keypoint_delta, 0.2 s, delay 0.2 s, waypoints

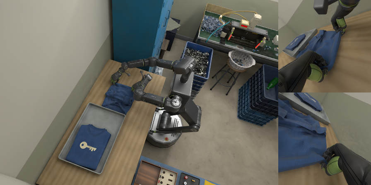R -97 1670 1164, -8 100 -6, -77 -10 -63, 8, tips 16 40 121, 21 63 124, 4 62 124, -13 61 121, -28 63 110. L 107 1670 1092, -12 99 4, 88 8 47, 2, tips 17 -46 119, 21 -62 124, 4 -64 123, -13 -65 122, -28 -65 109. Base. Camera 2490, 8 84 53, 100 -9 0

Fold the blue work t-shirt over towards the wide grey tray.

R501504501493500494505501504t501510497i499491498m500495499r500498500l501498500 L501502501495500496503500500t501490495i499511497m500504499r500503500l500503500 B500500500
